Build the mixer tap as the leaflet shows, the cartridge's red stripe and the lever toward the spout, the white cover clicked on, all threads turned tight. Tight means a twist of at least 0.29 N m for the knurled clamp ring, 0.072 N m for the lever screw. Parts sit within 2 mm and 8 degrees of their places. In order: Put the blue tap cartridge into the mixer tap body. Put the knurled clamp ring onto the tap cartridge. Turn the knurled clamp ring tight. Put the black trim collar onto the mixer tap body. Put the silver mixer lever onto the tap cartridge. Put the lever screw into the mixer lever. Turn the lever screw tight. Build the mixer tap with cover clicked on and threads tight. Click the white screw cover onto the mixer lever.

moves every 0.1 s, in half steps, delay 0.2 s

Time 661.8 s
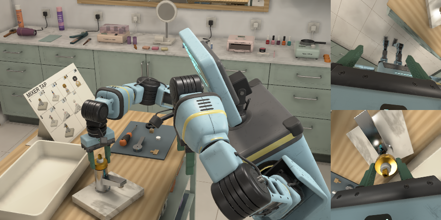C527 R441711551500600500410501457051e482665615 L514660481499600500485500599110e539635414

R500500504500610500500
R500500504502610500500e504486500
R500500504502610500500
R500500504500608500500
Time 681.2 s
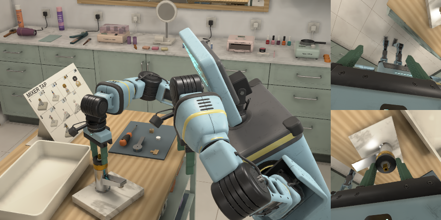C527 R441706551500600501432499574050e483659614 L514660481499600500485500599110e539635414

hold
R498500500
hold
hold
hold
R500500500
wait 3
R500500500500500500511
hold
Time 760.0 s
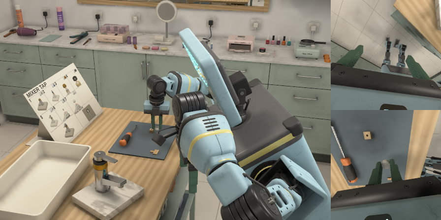C527 R490723647500600500600500490021e558688677 L515668471499600500485500599110e544643405

R467432430
R464440424
R460448419
R458456417
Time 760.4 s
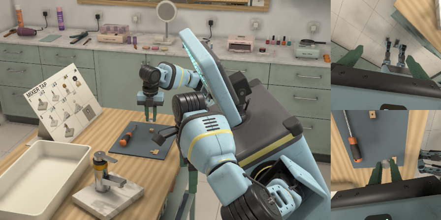C527 R483708632500600500600500490021e541679675 L515668471499600500485500599110e544643405

R457462415
R457468411e424446456
R457472411500500500500
R455474411
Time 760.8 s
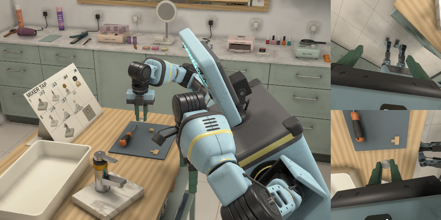C527 R473700614500600500600500490021e523668667 L515668471499600500485500599110e544643405

R455478409
R455480409
R455484409
R453488407e444468424
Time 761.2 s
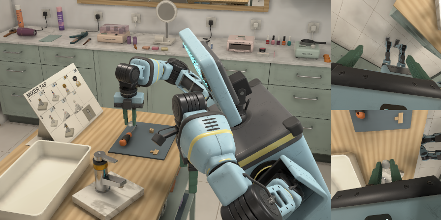C527 R463695594500600501600500490021e507659653 L515668471499600500485500599110e544643405

R453490407
R455492409
R455494409
R455500409
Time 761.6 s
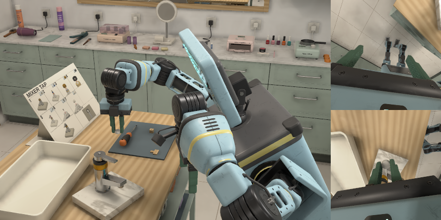C527 R452692574500600501600500490021e495653636 L515668471499600500485500599110e544643405

R459502415
R465506428
R473506447e484496444
R481510466500500500500e492496463
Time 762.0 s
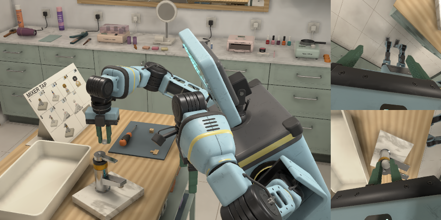C527 R443693556500600501600500490021e487652617 L515668471499600500485500599110e544643405

R490508481
hold
hold
R500500502
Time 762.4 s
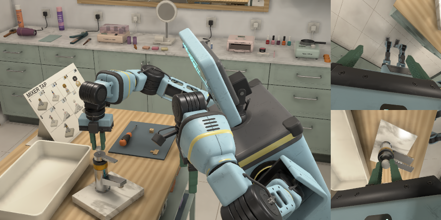C527 R440694551500600501600500490021e485652612 L515668471499600500485500599110e544643405

hold
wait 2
R500504500
R500510500
R502512500
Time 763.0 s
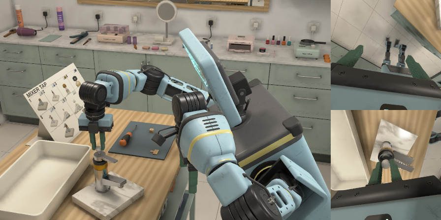C527 R440694551500600501600500490021e485652612 L515668471499600500485500599110e544643405

R502512502
R500510502
R500510500
R500510498
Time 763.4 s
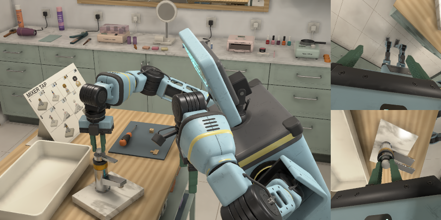C527 R441697552500600501600500490021e485653613 L515668471499600500485500599110e544643405

hold
hold
hold
R498504502
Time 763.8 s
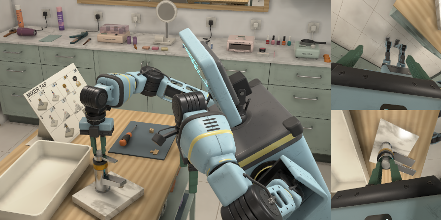C527 R441698551500600501600500490021e485654613 L515668471499600500485500599110e544643405

R498508502
R498514502
R498518502
R498522502
hold
R498520502
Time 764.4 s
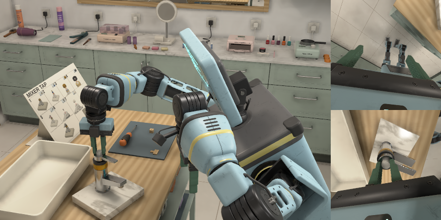C527 R441698551500600500600501490021e485654613 L515668471499600500485500599110e544643405

R498514502
R498510502
R498504502
R498500502
R498496502
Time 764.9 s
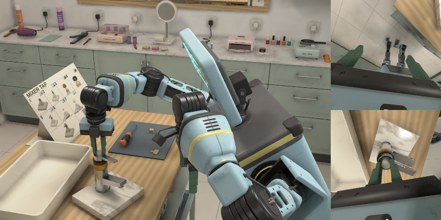C527 R441698551500600501600500490021e485654613 L515668471499600500485500599110e544643405

R498494502
hold
hold
R500500500
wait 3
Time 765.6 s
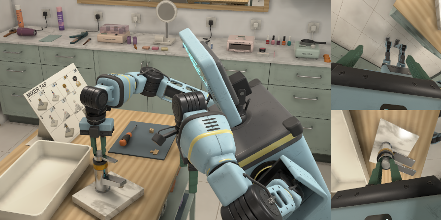C527 R441698551500600501600500490021e485654613 L515668471499600500485500599110e544643405

R500500500500500500524
hold
hold
hold
R500496500
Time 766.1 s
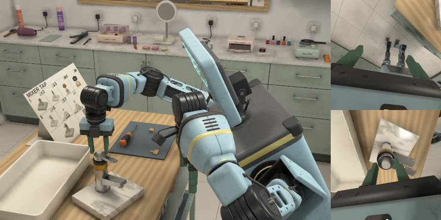C527 R441698551500600501600500490045e485654613 L515668471499600500485500599110e544643405

R500482502
R500466502
R504452504
R509442513
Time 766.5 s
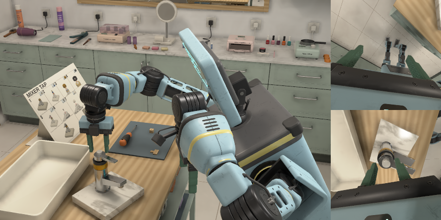C527 R441694552500600501600500490045e485653613 L515668471499600500485500599110e544643405

R523446535
R536456556
R545470567e529488569
R545480567e533492572
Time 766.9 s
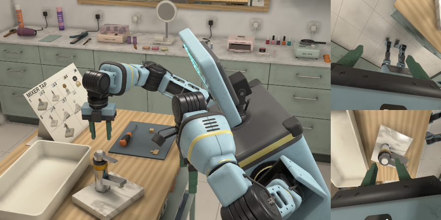C527 R445683558500600501600500490045e489649618 L515668471499600500485500599110e544643405

R540490559
R533494548
R525496535
R516498522
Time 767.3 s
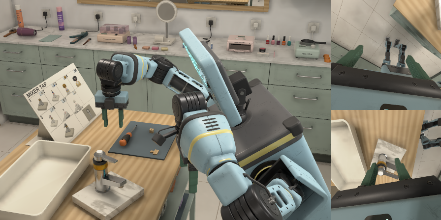C527 R454680571500600501600501490045e495648632 L515668471499600500485500599110e544643405

R507500511
hold
hold
hold
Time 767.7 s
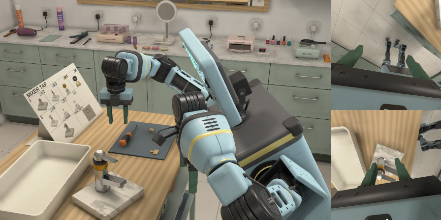C527 R457680574500600501600500490045e496649635 L515668471499600500485500599110e544643405

hold
hold
hold
hold
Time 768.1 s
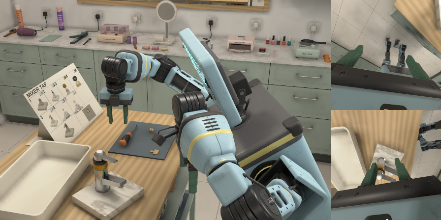C527 R457680574500600501600500490045e496649635 L515668471499600500485500599110e544643405

hold
hold
hold
hold
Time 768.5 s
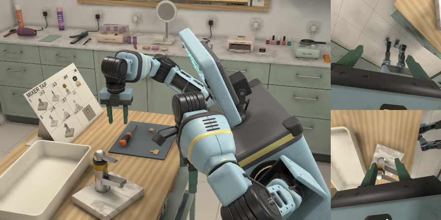C527 R457680574500600501600500490045e496649635 L515668471499600500485500599110e544643405

done
